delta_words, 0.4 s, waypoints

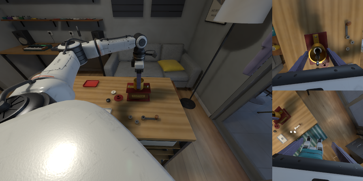R 247 74 92, 0 100 0, 68 0 -73, 128. L 17 376 501, 0 100 0, -2 0 -100, 84. Base. Head 47 42. Camera 508, 0 67 74, 100 0 0

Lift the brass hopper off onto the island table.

L right 1 tipaway 0 close 25 B500500500
